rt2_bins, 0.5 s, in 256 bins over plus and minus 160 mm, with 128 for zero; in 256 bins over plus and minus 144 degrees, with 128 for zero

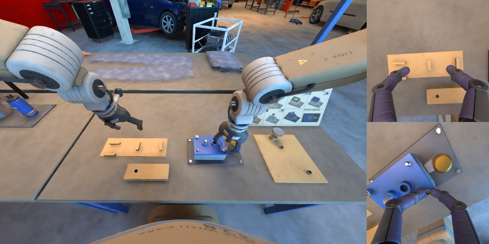R 352 -162 79, 0 0 -100, -59 -81 0, 8, tips 0 -13 146, 0 11 147. L 410 217 143, 31 0 -95, -2 -100 0, 72, tips 0 45 146, 0 -44 147. Base. Head 0 48. Camera 107 1 517, 67 0 -75, 0 -100 0

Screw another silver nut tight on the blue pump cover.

0 128 128 128 128 128 72 255 128 128 128 128 128 128 128 128 128 128 128 128 111 128 128 128 128 128 128 128 128 128 128 128
